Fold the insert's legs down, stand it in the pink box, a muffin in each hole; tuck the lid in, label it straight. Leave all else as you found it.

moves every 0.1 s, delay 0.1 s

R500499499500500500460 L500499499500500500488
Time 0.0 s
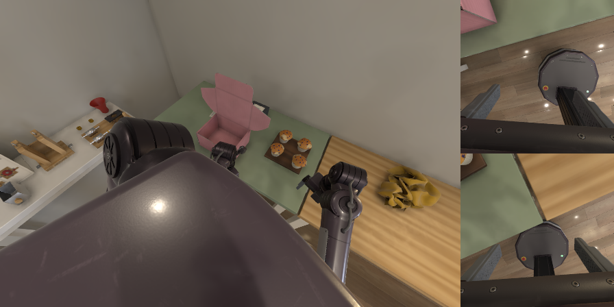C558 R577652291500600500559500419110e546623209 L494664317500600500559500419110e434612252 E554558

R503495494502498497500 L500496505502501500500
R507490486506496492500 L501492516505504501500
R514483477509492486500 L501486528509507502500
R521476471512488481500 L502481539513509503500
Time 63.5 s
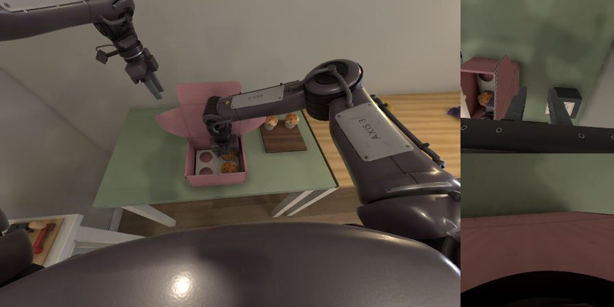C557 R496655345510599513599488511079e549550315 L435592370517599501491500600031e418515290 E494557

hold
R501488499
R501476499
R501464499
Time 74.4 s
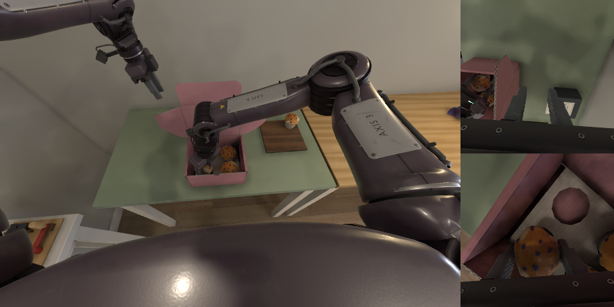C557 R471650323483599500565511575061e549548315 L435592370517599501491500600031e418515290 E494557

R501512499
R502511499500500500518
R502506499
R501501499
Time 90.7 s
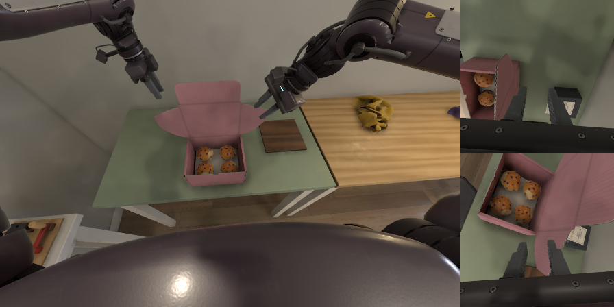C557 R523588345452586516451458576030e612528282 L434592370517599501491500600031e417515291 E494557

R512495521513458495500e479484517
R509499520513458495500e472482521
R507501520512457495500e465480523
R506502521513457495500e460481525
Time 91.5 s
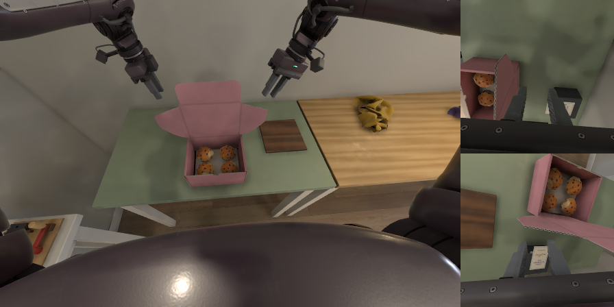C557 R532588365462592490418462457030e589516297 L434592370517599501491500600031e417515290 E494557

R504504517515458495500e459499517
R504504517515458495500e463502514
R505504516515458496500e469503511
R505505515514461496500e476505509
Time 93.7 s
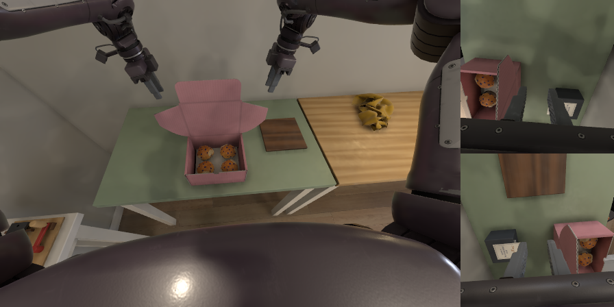C558 R535593378483598497510498401030e567515303 L434593369517599501491501600031e417515289 E494557

B462515494
R499497495 B472511496
B488505499
hold
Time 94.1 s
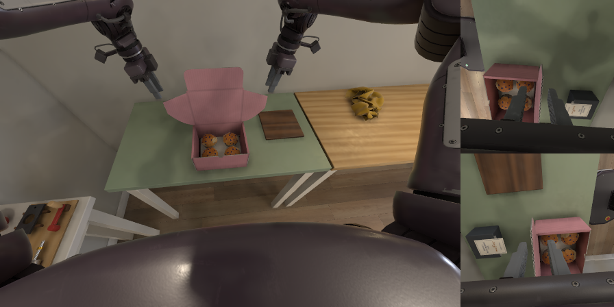C557 R535590381483599499510501400030e569515310 L435591371517598503491499600031e418515295 E494557

hold
hold
hold
hold
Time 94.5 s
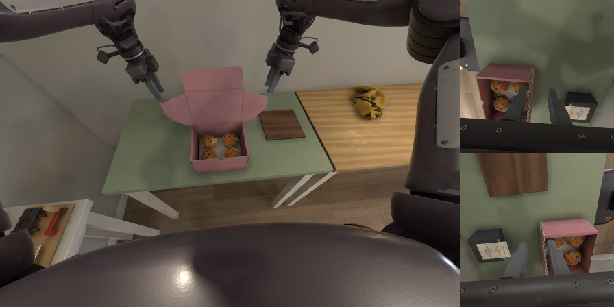C558 R535594379483598497510499400030e566515302 L434593369517599500491501600031e418515288 E494557

hold
hold
hold
hold
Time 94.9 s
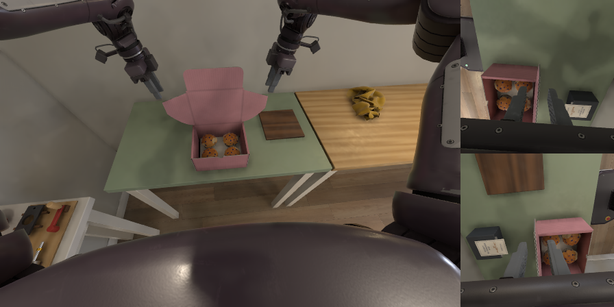C557 R535592380483599498510500400030e568515306 L435592370517599502491500600031e418515291 E494557

R499508500500501500500 L503508500
R498514497501501500500 L504514497500499500500
R497518496e502517508 L504518497
R496520497 L504519498e498519508
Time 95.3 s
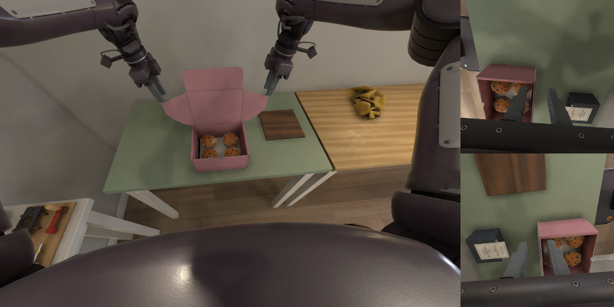C557 R534597379483599499509500400030e569516305 L436597370517599501490500600031e417517291 E494557

R497520499 L504520499
R497517499 L502517499
R498509498 L502509498
R500502497
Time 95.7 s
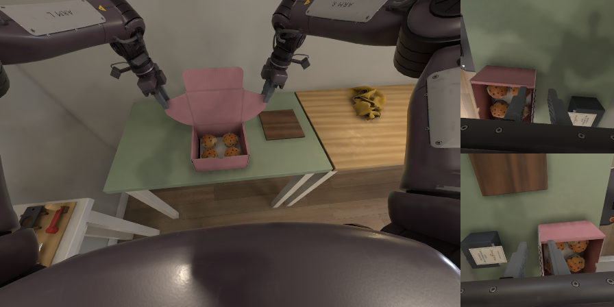C558 R533605379483599498509500400030e570522307 L437605370517599501490501600031e415522293 E494557

hold
R501498498500501500470 L500499498501500500469
hold
R500500498500500500500
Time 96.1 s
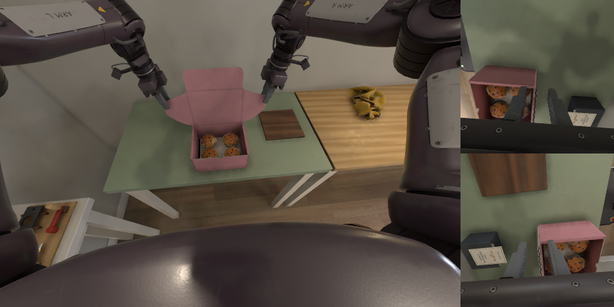C557 R533605380483599499508500400030e570522308 L437605371517599502490500600031e415523293 E494557

hold
R500499498
hold
L500499498
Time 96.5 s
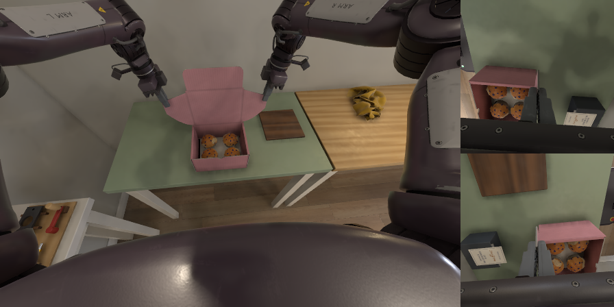C557 R533605379483599498509500400002e570522308 L437605370517599502491500600002e415523293 E494557

hold
hold
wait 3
L500499497
hold
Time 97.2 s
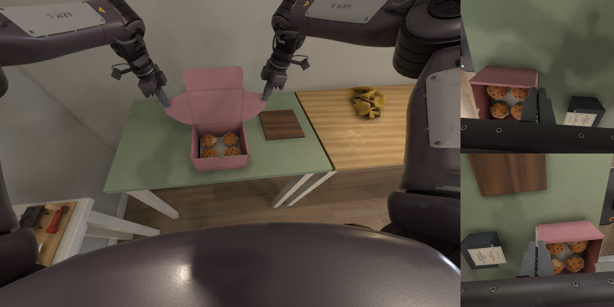C557 R533605379483599498509500400002e570522308 L437605370517599502490500600002e415523293 E494557

hold
L501499498500500500500
hold
R500499498501502500500 L501499497500499500500
R500499493501507500500 L502499493500493500500
R499500488500514500500 L503499488500486500500
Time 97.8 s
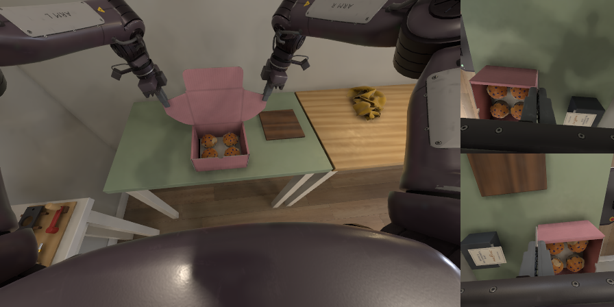C557 R533605379483599498508500400002e571522307 L437605370517599502489500599002e414522292 E494557

R498499483500520500500 L506499483500480500500
R496499480501524500500 L508499481500476500500
R494499480501526501500 L510499481500475499500
R493499480500526501500 L511499482500475499500
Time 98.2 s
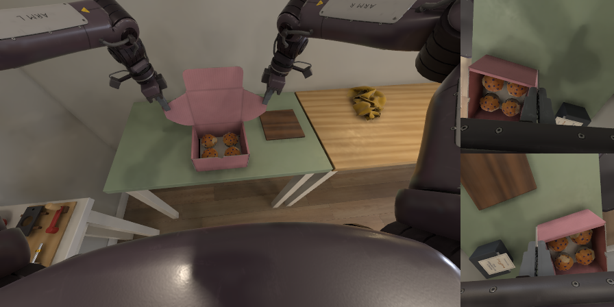C557 R532605372484599505475501403002e583523304 L439605363515599508457499590002e402523286 E494557

R491500481500526501500 L513499483500475499500
R489500482501525501500 L514499483500474499500
R488500482501525501500 L516500484501474499500
R487501482502526501500 L517500484502475499500
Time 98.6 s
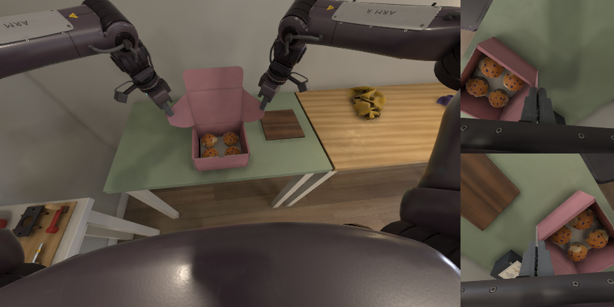C557 R529605365486598511440501420002e589525302 L444605357511598514426499567002e397525283 E494557

R486502482502525501500 L518501485502475499500
R485502483503525501500 L519501486503475499500
R484502485503525502500 L519502488503475498500e508497505
R484502486504525502500e488495504 L520502490504475498500e512491505
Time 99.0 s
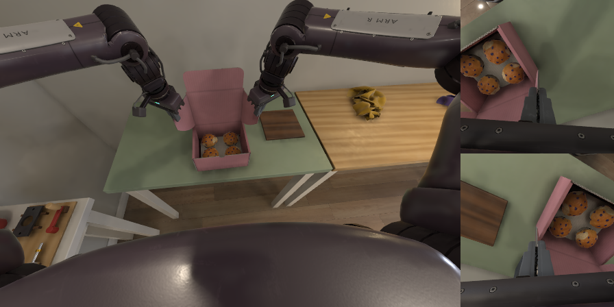C557 R523606359490598519416502445002e589526302 L450606352506598520408498538002e397526283 E494557

R483503488504525502500e484490504 L520503491504475498500e513494507
R484504488505524503500e484495506 L519504490506477498500
R487509486510520503500 L516509488510481498500
R491514483515514503500 L513514485515486498500
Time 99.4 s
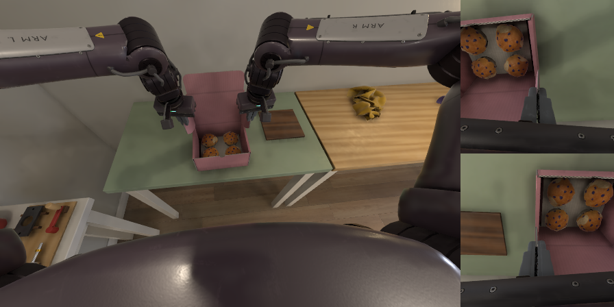C557 R516607354495596528402501481002e584524304 L458607348499596528400498501002e401524286 E494557

R496520481519508503500 L508520482519492500500
R500524481522503502500 L504524481522498501500
R502526483524500501500 L502527482523500502500
R502527486523500501500 L501528484523500502500e511526516
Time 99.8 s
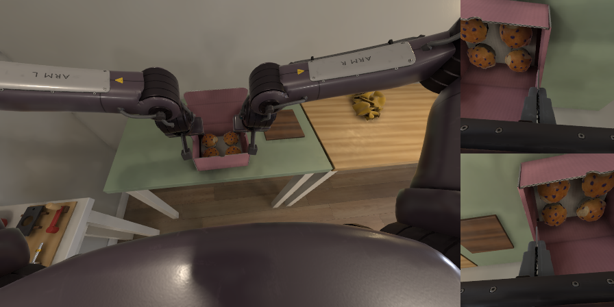C557 R514618346495581558400498494002e583530307 L462617341493581558401501487002e402530289 E494557

R501523490520500501500e477525515 L501525488519500501500e514527517
R500517493515500500500 L500519492515500501500e517522515
R500509497508501500500 L500511495508500500500
L501504497502500500500
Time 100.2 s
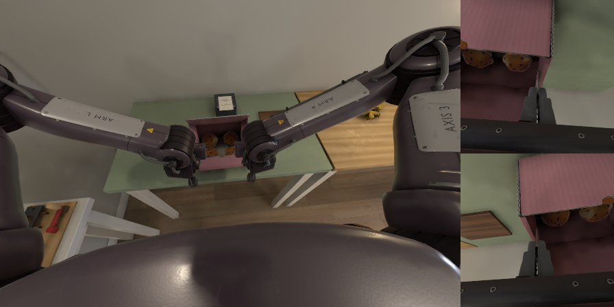C557 R514626342493563577400497493002e575538311 L463626337492563577401502488002e408538295 E494557

R500499499
hold
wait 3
L500499498500500500500
hold
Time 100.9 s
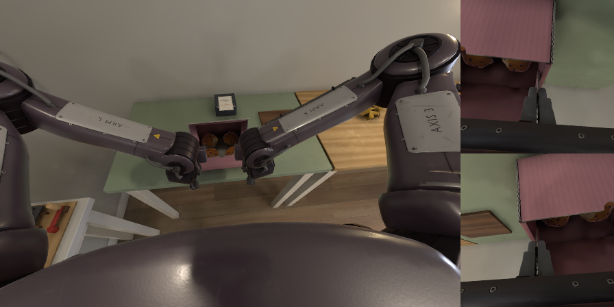C557 R514627342493561579400497493002e574539312 L463627337492561579401502487002e409539296 E494557

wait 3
R500499499
hold
hold
L501499498500500500514
hold
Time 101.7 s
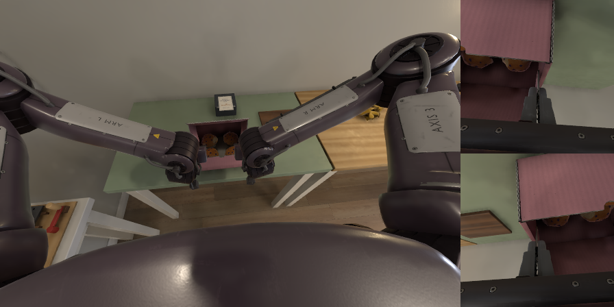C557 R514627342493562578400497493002e574539312 L463627337491562578401502488002e409539296 E494557

hold
hold
hold
hold
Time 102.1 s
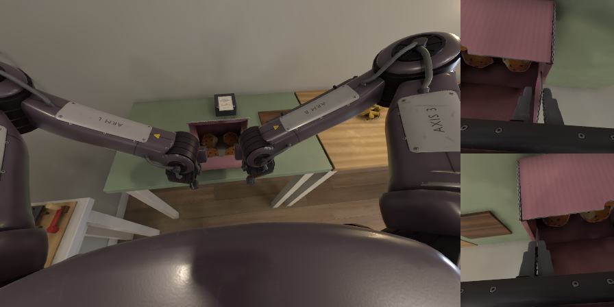C557 R514627342493562578400497494002e574539312 L463627337491562578401502488016e409539296 E494557

L500498497
L501492488
L500484481498497498500e510487502
L494474483494488493500e512464496
L487464488491478489500e505446485
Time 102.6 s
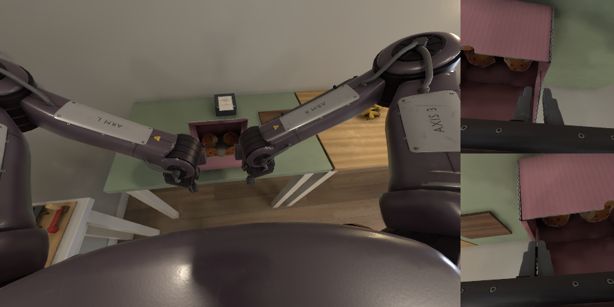C557 R514627342493562578400497494002e575539312 L463623333491563577401503486016e412537296 E494557

L483459491488472486500e495439472
L482458492486469484500e488440461
L484458494485469483500e489447456
L488458497485468483540e491460459
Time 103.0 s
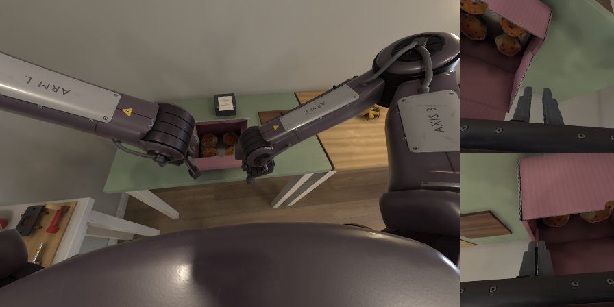C557 R514627342493562578400497493002e574539312 L456607329479577560416516448016e411512285 E494557

L495459505486468483540e497473471
L503462513486469483540e504487488
L512466522486469483540e517491502
L520470529486469483540e529495513
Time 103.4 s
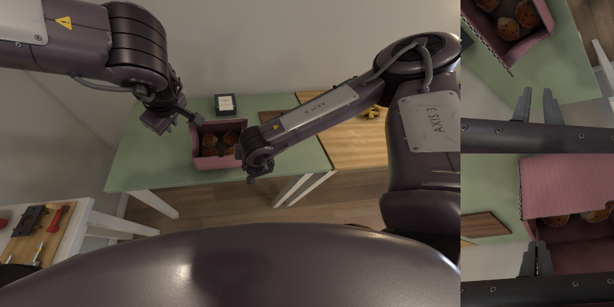C557 R514627342493562578400497494002e574539312 L453589331479593530455518413024e409499273 E494557

L529475531487471484540e537501522
L537482528488475486500e543504524
R500499500501500500500 L543493520492482490500e541507522
L546504510496490494500
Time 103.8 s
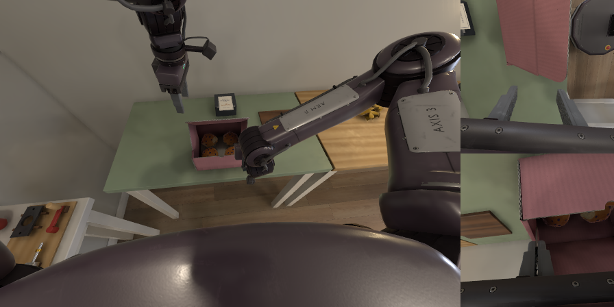C557 R514627342493562578400497493002e574539312 L468578345497600503503503400073e429499282 E494557

L547513502499496497500
R500499498 L543518498
L533521496500500500500
L522523496
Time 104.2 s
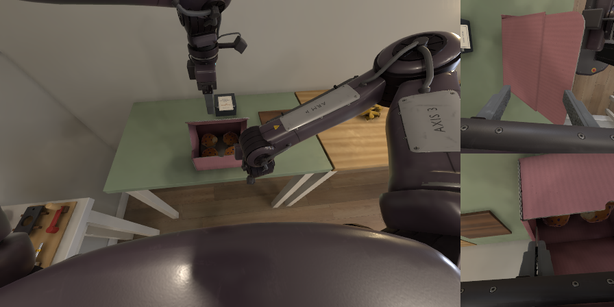C557 R514627341493562578400497493002e574538312 L488585346500600500509500400078e439505288 E494557

L511524493
R499499499 L503524489
L500526488
L499528491
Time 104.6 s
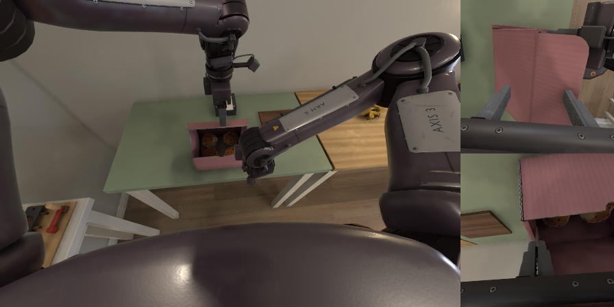C557 R514627342493562578400497493002e574539312 L492594344500600499509499400079e439508291 E494557

L498529496
L498529501501500500493
L497526506
L497522509
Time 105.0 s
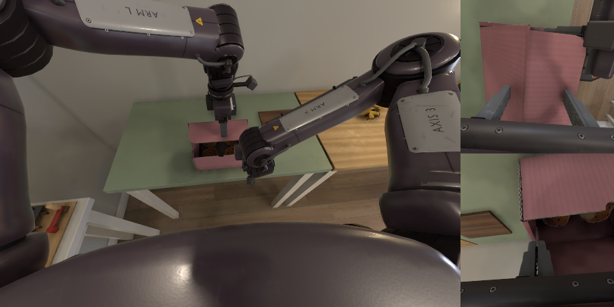C557 R514627342493562578400497493002e574539312 L492607343500600499510499400078e437516296 E494557

L497518511
R499498499500500500514 L497516511
R499498499 L497513506
hold
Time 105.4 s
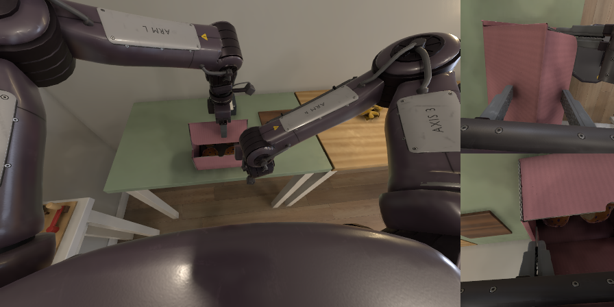C557 R514628342493562578400497493002e574539312 L492612348500600501510501400072e439519298 E494557

hold
hold
hold
R500498496
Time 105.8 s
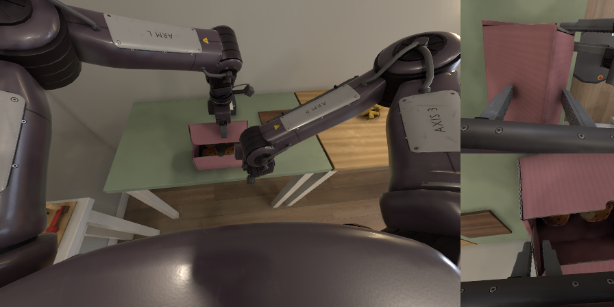C557 R514627342493562578400497493016e574538312 L492614348500600500510500400072e440520298 E494557

R501492489
R504486483498502501512e497490499
R516489483490506506500e529485487
R527496487483510511500e566487470 L497502498501500500500
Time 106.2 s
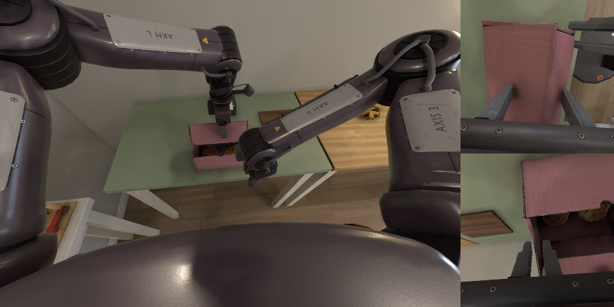C557 R516624337493564576400495495016e579535310 L492614348500600500510500400072e440520298 E494557

R532500492479511516500e579493455 L499507495506500501500
R530501497478511519500e578507445 L499512492511500502500
R523501504481508522500e570522439 L499515491514500502500
R519501513485505525500e556530438 L499517490515500501500
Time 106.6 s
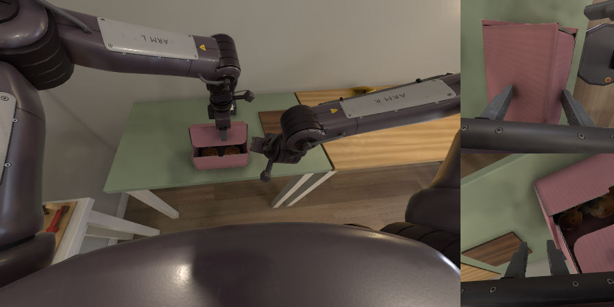C557 R528624335488581557404476514028e604535294 L492617346499600509510509401072e436519297 E494557

R514501524490502528500 L499518491516500501500
R509501533494500531500 L499518492516500502504
R507500537497499532500 L499516493511500501500
R506499538498499533500 L499513493
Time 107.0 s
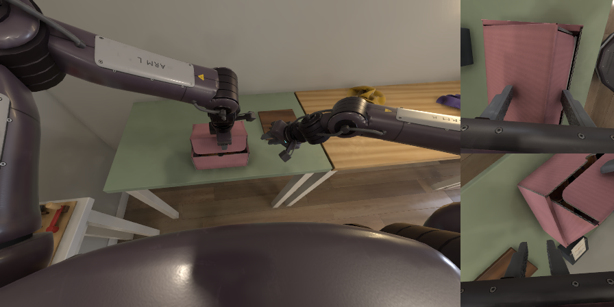C557 R534624345456578544423442525028e622546271 L492624343497594533509533406072e434520298 E494557

R506498538498499533500 L499508494494501499500
R506497538498499532500 L498503494486501499508e500503502
R507497538498500532500 L499501494482500499500
R507497535498499531500 L499502493481500498500
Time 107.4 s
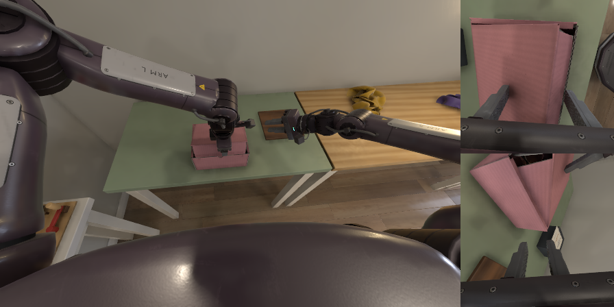C557 R538623362423548541459413526028e622552272 L492628341497596528509528404084e434522299 E494557

R505498527498499526500 L500507491483500498500
R502499518499499519500 L500510491486500498500
R500499508500500510500 L499511492491500499500
L499511494495500500500
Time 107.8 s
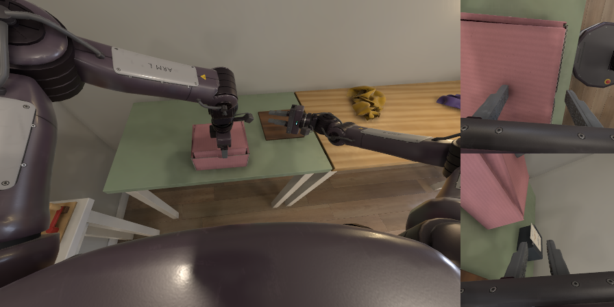C557 R541623375409517539494404528028e615564282 L492631338500600504510504401085e435526299 E494557

L499510495498500500500
R498498499 L499509497
L499506499
L498502499
